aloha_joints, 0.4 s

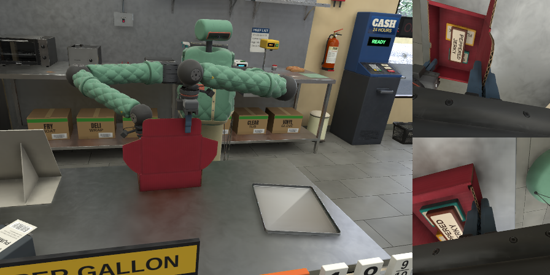R joints 96 50 -102 104 98 -76 -53, 771 -228 855, -4 14 -99, -96 -26 0, 2. L joints 97 14 -82 72 94 -101 -16, 896 -61 1057, -2 -1 -100, 96 27 -2, 2. Torso joints 562. Base. Camera 1923 1 1445, -93 1 -38, -2 100 6
[1.688, 0.253, -1.437, 1.261, 1.644, -1.756, -0.274, 0.02, 1.668, 0.868, -1.778, 1.818, 1.703, -1.334, -0.918, 0.02, 0.562, 0.000, 0.000, 0.000]

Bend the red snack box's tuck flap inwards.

[1.742, 0.300, -1.522, 1.466, 1.432, -1.636, -0.147, 0.00, 1.670, 0.868, -1.777, 1.817, 1.707, -1.338, -0.919, 0.00, 0.560, 0.000, 0.000, 0.000]
